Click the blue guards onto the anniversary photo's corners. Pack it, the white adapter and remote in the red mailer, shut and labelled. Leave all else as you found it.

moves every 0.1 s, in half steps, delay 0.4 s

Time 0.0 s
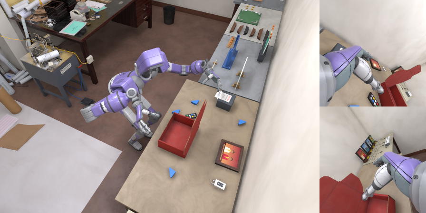C550 R493756424586535463459506409096t515488623i521606624m504606625r487607622e395764448 L596777522455512412411496545096t515512623i521394624m504394625r487393622e557822616

hold
R500496500 L500496500
R498488500e498486502 L498486500e498486502
R498476500e496472503 L498474500e498472502
R498462500e495458505 L498462502e496460503
R498454502e493444509 L500456500e498454502
R500446502e490434514 L500446500e502448502
R500448500e492436514 L500446500e502450500
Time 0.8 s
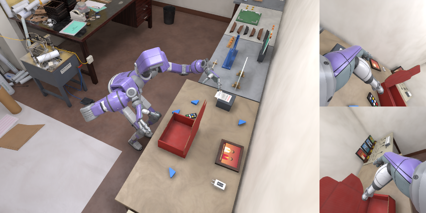C550 R493754424586535463459506409096t515488623i521606624m504606625r487607622e394761448 L596774522455512412411497545096t515512623i521394624m504394625r487393622e557819616

R500452500e494442511 L500452500500500498500e500454500
R500460500500500498500e495452507 L500460500e496460501
R500458500e495452507 L500460500e496458501
R500458500e497450507 L500458500e498458498
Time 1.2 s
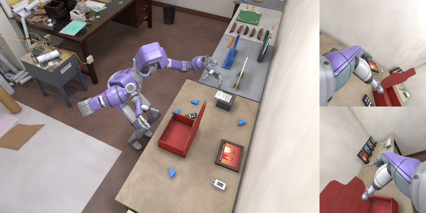C550 R493743424586535463459506409096t515488623i521606624m504606625r487607622e393748451 L596763522454512412411497545096t515512623i521394624m504394625r487393622e558809616

R500454500e497448507 L500456500e500456498
R500456500e497448507 L500456500e498456498
R500454500e497446507 L500454500e498454500
R500454500e497446507 L500454500e498454500
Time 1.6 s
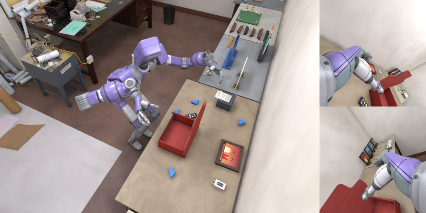C550 R493734424586534463459507409096t515488623i521606624m504606625r487607622e392738453 L596755522455512412411497545096t515512623i521394624m504394625r487393622e557800616

R500454500e497446507 L502454500e498454498
R500454500e497448507 L502456500e498454498
R500456500e497448507 L500456500e496456499
R500456500e497446507 L500456500e496456501
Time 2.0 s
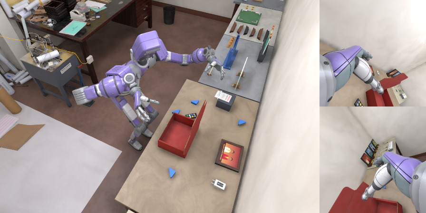C550 R493724424586534463459507409096t515488623i521606624m504606625r487607622e391726454 L596744523455512412411497545096t515512623i521394624m504394625r487393622e557791616

R500458500e497448507 L500458500e496456499
R500458500e497446507 L500458500e496456499
R502466500e497448505 L500466500e492460499
R502474498e498452502 L502474500e488462500
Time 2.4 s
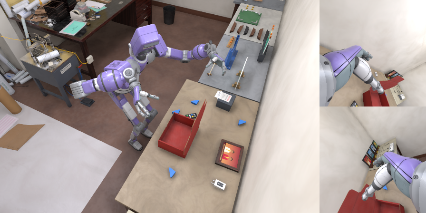C550 R493715424586534463459507409096t515488623i521606624m504606625r487607622e390715455 L596736522455512412411497545096t515512623i521394624m504394625r487393622e557781616

R502490498500500502500 L502490498500500502500
R502498500 L502500498
R502504500
hold
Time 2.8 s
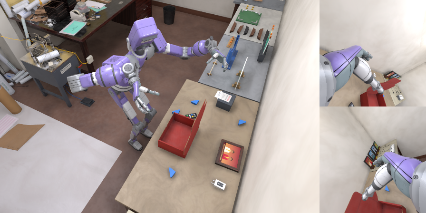C550 R493708424586534463459507409096t515488623i521606624m504606625r487607622e390705456 L596728523455512412411497545096t515512623i521394624m504394625r487393622e555773615

hold
hold
hold
Li501500500r500507501
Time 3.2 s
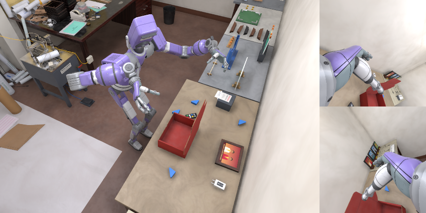C550 R493708424586535463459506409096t515488623i521606624m504606625r487607622e390703456 L596729522454511412411496546096t515512623i521394624m504394625r487393622e555772615

Li502500500m501500500r500533498
Lm502500500r502561474
Li502500500r502554453
Lr504528451
Lr501507474
L500500500
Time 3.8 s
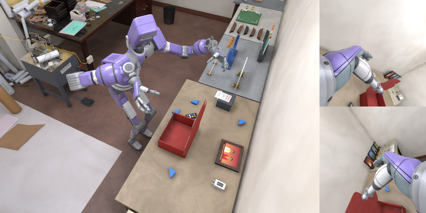C550 R493708424586535463458506409096t515488623i521606624m504606625r487607622e390703456 L596729522454511412411497546096t515512623i523395624m505394625r486431617e555772615

Lr500500495
L504490499500498500500t500495501i500508501m500505500
L510466496500496502500t500490501i500514501m500511500
L519448493507492495500t500489501i500514500m500512500
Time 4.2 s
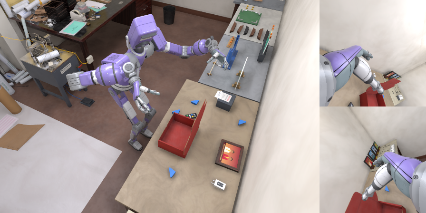C550 R493708424586535463459506409096t515488623i521606624m504606625r487607622e390703456 L596729522454511412411497546096t515512623i524395624m506394625r490460571e555772615

L532448484521486480500t500489500i500504500m500511500
L545466480535482468500t500495500i500502500m500505500
L555494476544484460500t500499500i500502500m501500500
L559526476548488459500t500493501i500506500m500503500r500500499
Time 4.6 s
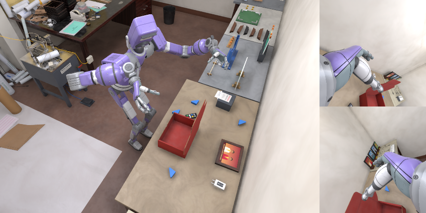C550 R493708424586535463458506409096t515488623i521606624m504606625r487607622e390703456 L598723521457513411410497543082t515503624i524408625m506404625r490460566e557768614

L559560478548492459500t500498500i500501500m500502500r501500500
L554578485544496460500t500494500i500502500m500503500
L549588492538500463500t500501500i500498500m500501500r500500501
L540582497531502468500
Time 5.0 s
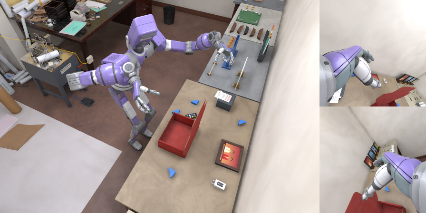C550 R493708424586535463458506409096t515488623i521606624m504606625r487607622e390703456 L609723517474547416407509535072t515497625i524412625m506408625r490460566e564755608

L527564502522502476500
L514540502513502484500
L506518501
hold
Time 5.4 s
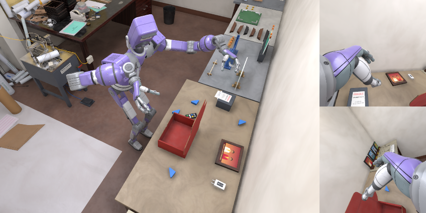C550 R493708424586535463458506409096t515488623i521606624m504606625r487607622e390703456 L619738516488571431410522538067t515494625i524412625m506411625r490460566e565755606

hold
hold
B502501494
B505502483
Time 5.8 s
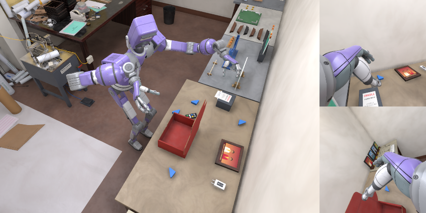C550 R493708424586535463459506409096t515488623i521606624m504606625r487607622e390703456 L623746516495578437413527541069t515495625i524411625m506411625r490460566e564756606

B509504469
B513506457
B516508446
B519509437
B522510428
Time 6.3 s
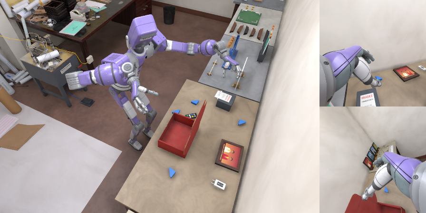C550 R487708421584535458453506412096t515488623i521606624m504606625r487607622e387703459 L622746505491578438415527546069t515495625i524411625m506411625r490460566e568756601

B523511423
B524511421
B524510419
B524510421
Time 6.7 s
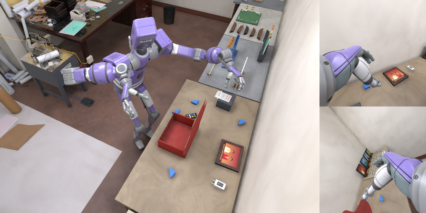C550 R472708415576535445440506420096t515488623i521606624m504606625r487607622e378703469 L618746477481578440424527559069t515495625i524411625m506411625r490460566e581756577

B523510425
B521510431
B518508440
B514506452
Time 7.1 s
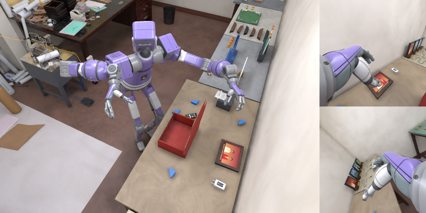C550 R449708411562535430424506436096t515488623i521606624m504606625r487607622e370704485 L605746439468578446439527574069t515495625i524411625m506411625r490460566e592756545

B510505464
B506503478
B503502490
hold
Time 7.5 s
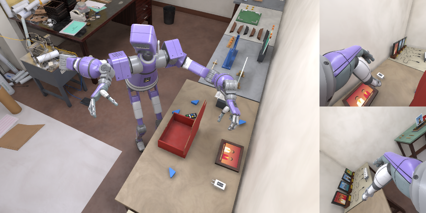C550 R431708412548535420413506450096t515488623i521606624m504606625r487607622e366704498 L590746411459578452453527584069t515495625i524411625m506411625r490460566e595756518

hold
hold
hold
hold
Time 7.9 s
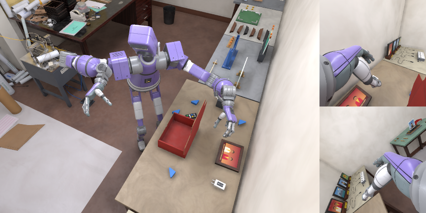C550 R426708412545535418411506454096t515488623i521606624m504606625r487607622e365703502 L585746405457578454456527586069t515495625i524411625m506411625r490460566e595756512

L508524497500504490500
L515550495502506477500
L525578494502510467500
L532590497503514459500
L535602502507518456500
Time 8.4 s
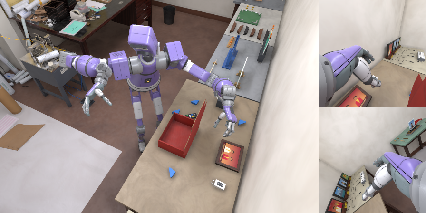C550 R426708412545535418411506454096t515488623i521606624m504606625r487607622e365703502 L585747405458578454458528586069t515495625i524411625m506411625r490460566e595756512

L538602506508520454500
L538600510511524456500
L539604516515526455500
L538600522519526456500
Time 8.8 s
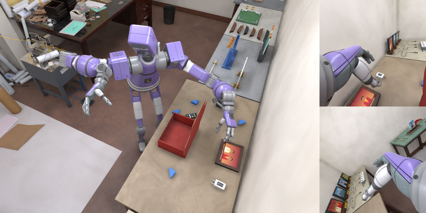C550 R426708412545535418411506454096t515488623i521606624m504606625r487607622e365703502 L591763404474587459472534590069t515495625i524411625m506411625r490460566e595760515

L539602528522528454500
L535590528522528452500m500499500
L529580528522526452500
L520562521519520458500
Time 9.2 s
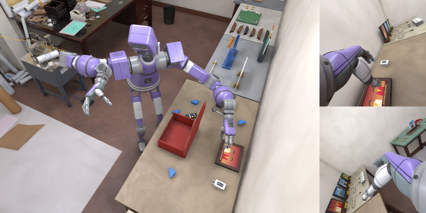C550 R426708412545535418411506454096t515488623i521606624m504606625r487607622e365703502 L600784407497595469499531595069t515495625i524411625m506411625r490460566e595763517

L513542514513514469500
L505522505507506483500
L500508502
L498500500500500500500
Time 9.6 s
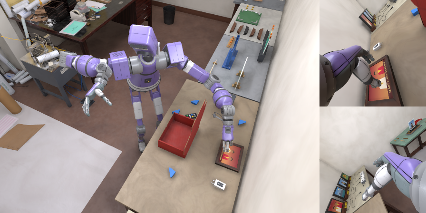C550 R426708412545535418411506454096t515488623i521606624m504606625r487607622e365703502 L608802414525595482524512596069t515495625i524411625m506410625r490460566e594764518

hold
hold
hold
L502514498
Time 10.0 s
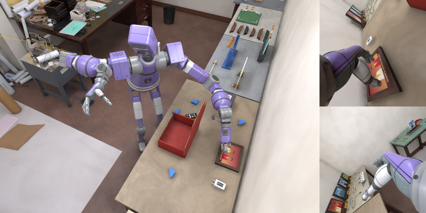C550 R426708412545535418411506454096t515488623i521606624m504606625r487607622e365703502 L609806415535593485529504596069t515495625i524411625m506410625r490460566e594765518

L502528498
L500536500
L500530500e498504500
L500528500
L501520504
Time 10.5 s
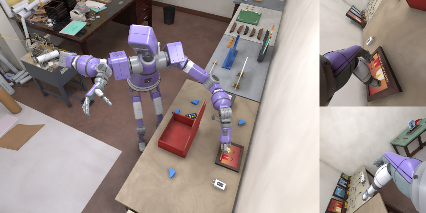C550 R426708412545535418411506454096t515488623i521606624m504606625r487607622e365703502 L609809415534593485529504596069t515495625i524411625m506410625r490460566e594766518

L494514523
L492510546500502500500
L487510565t503502500
L485510578500504502500
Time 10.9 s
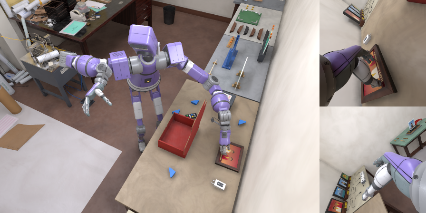C550 R426708412545535418411506454096t515488623i521606624m504606625r487607622e365703502 L609814415534593485529505596070t515495625i524411625m506410625r490460566e593767518

L484510582t505504499
L485510580502504502500t506505499
L485510580t507505500i500501500
L485510578502502502500t507506500
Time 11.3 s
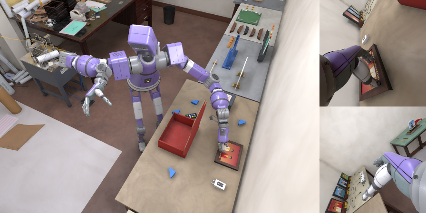C550 R426708412545535418411506454096t515488623i521606624m504606625r487607622e365703502 L607814426535592484531505595067t511493625i524410625m506410625r490460566e597766530

L486510571502502502500t507506500
L489506557t508506500
L494486536500502502500
L496464515i501500500
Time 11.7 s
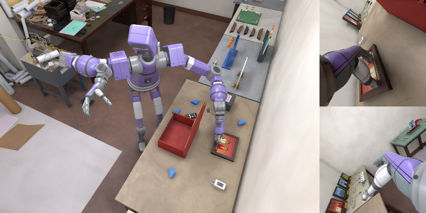C550 R426708412545535418411506454096t515488623i521606624m504606625r487607622e365703502 L604814439534592483533505594068t512494624i523410625m506410625r490460566e602760544

L500448502t502502500
L500450500t497498500
L500468500t495497500
hold
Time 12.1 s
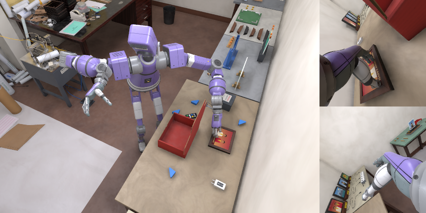C550 R426708412545535418411506454096t515488623i521606624m504606625r487607622e365703502 L602811449533593483534505594073t520499624i524411625m506410625r490460566e604753551

hold
Li499500500
hold
hold
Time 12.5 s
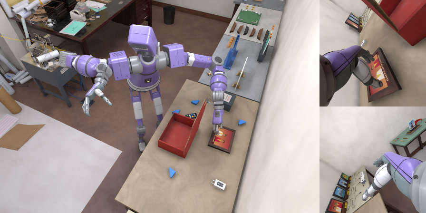C550 R426708412545535418411506454096t515488623i521606624m504606625r487607622e365703502 L602804449533593483534505594071t516497624i524411625m506410625r490460566e604750552

L504478501500498502500t500493500i500506500m500506500
L509454505501496506500t500487500i500512500m500511500
L509432507504494510500t500488500i500511500m500512500
L503424506504492511500t500488500i500505500m500505499r500500499
L498430502502494510500t500501500m500501500
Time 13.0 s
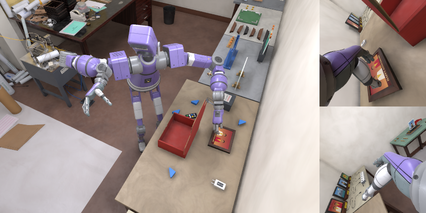C550 R426708412545535418411506454096t515488623i521606624m504606625r487607622e365703502 L603801449533593483533505594064t515493624i523415625m506414625r490460566e604750552

L494450501501496508500t500499500i500502500m500502500
L494474499t501484497i499511499m500511498r500500498
Lt500499500i500501500m500502500r500500501
Lr500500501
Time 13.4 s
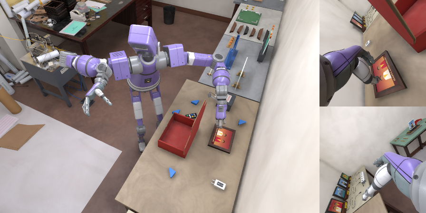C550 R426708412545535418411506454096t515488623i521606624m504606625r487607622e365703502 L603789450527595486529506596045t515482624i523422625m506421625r490459566e605745553

hold
B499500501
B496497509
B491493523
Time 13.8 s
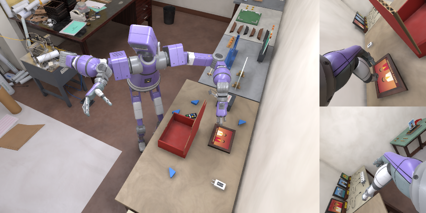C550 R426708412545535418411506454096t515488623i521606624m504606625r487607622e365703502 L602786450526596487528506596038t515479624i523426625m506425625r490460566e605745552

B484487540
B478483555
B474479566
B472477572
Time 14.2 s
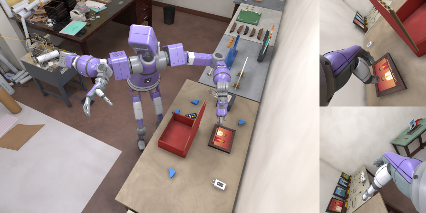C550 R429708412547535419413506452096t515488623i521606624m504606625r487607622e365703500 L604786454526596488525506597043t515482624i523424625m506424625r490459566e603745557

B472476572
B472477570
B475480562
B480484550
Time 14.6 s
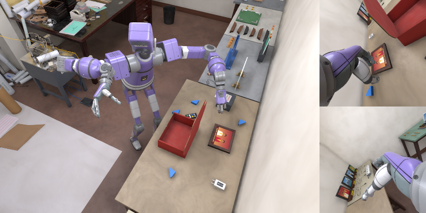C550 R444708413562535430424506435096t515488623i521606624m504606625r487607622e365703488 L607786489528596493506506600043t515482624i523424625m506424625r490459566e590745585

L504502499 B487489536
B494495518
hold
hold
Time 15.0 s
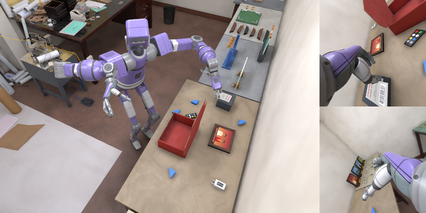C550 R456708417573535441436506424096t515488623i521606624m504606625r487607622e366703476 L604785519529596497489506599043t515482624i523424625m506424625r490459566e570745612

hold
hold
hold
hold
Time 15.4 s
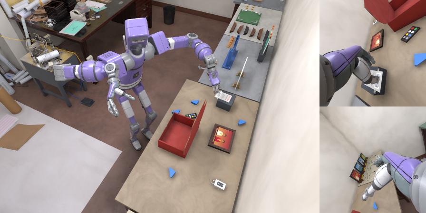C550 R459708416574535443437506422096t515488623i521606624m504606625r487607622e367703474 L605786521529596498487506599043t515482624i523424625m506424625r490459566e566745616

hold
L489482494500498502500
L475462484499496506500
L456446469499494508500
L440444458500494510500
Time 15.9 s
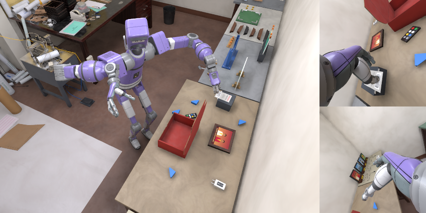C550 R458708416574535443437506422096t515488623i521606624m504606625r487607622e367703474 L605786521529596498487506599043t515482624i523424625m506424625r490459566e566745616

L426454450500494510500
L418466445500494510500
L411480444500492510500
L412494446499494508500
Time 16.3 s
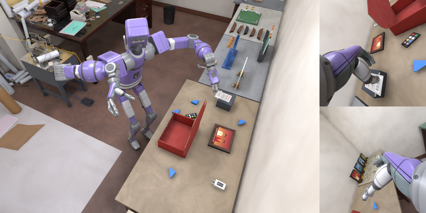C550 R458708417574535443437506422096t515488623i521606624m504606625r487607622e367703474 L598778517525597499484505599043t515482624i523424625m506424625r490459566e568747611

L408506447499494508500
L408518451499494508500
L407530457497494509500
L408540463497496509500
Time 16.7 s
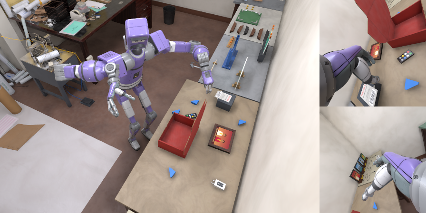C550 R458708417574535443437506423096t515488623i521606624m504606625r487607622e367703474 L578772505517599499478504597043t515482624i523424625m506424625r490459566e571753597

L412550470497496509500e488538455
L417560476497494507500e484540464
L422568485497494507500e479546473
L428574492499494508500
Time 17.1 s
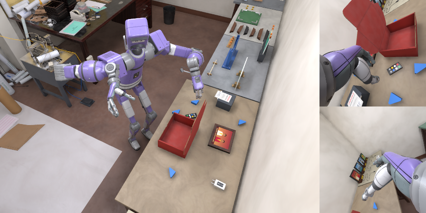C550 R458708416574535443437506422096t515488623i521606624m504606625r487607622e367703474 L562776496512599499474504597043t515482624i523424625m506424625r490459566e571761584

L439580498502494512500
L450580503502494512500
L466568506503496508500
L481548505503498504500
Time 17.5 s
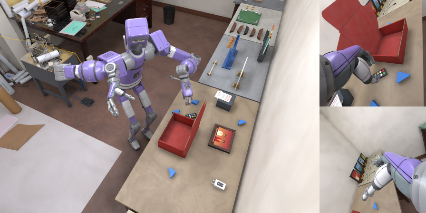C550 R458708416574535443437506422096t515488623i521606624m504606625r487607622e367703474 L543791492507600498470504595043t515482624i523424625m506424625r490459566e567770578

L490526502
L496510501500500502500
hold
hold
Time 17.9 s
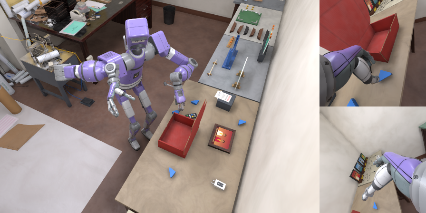C550 R458708417574535443437506422096t515488623i521606624m504606625r487607622e367703474 L535804493501600500466500594043t515482624i523424625m506424625r490459566e562778579

hold
L502520500
L502542498
L500550500
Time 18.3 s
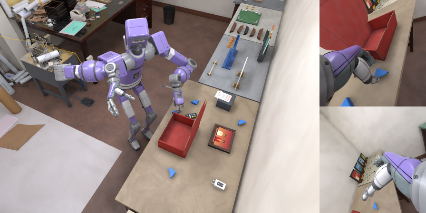C550 R458708417574535443437506422096t515488623i521606624m504606625r487607622e367703474 L534806493500600500466500594043t515482624i523424625m506424625r490459566e562779579

L500544500
L500526500
hold
hold
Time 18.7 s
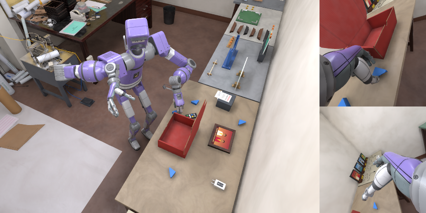C550 R458708417574535443437506422096t515488623i521606624m504606625r487607622e367703474 L534812493500600500466500594043t515482624i523424625m506424625r490459566e560781581

Lt500497500i500503500m500503500
Lt500495500i500505500m500505500
hold
Lt500496500i500505500m500505500
Lt500497500i500505500m500505500
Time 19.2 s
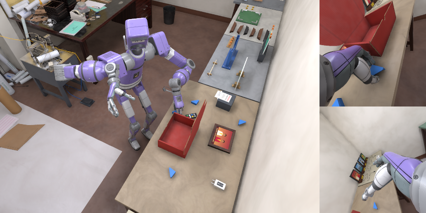C550 R458708417574535443437506422096t515488623i521606624m504606625r487607622e367703474 L535816493500600500466500594042t515482624i523424625m506424625r490459566e559782583

Lt500497500i500505500m500505500
Lt500501500i500505500m500505500
Lt500498500i500501500m500501500
Lt500492499i500502499m500501499r500500498
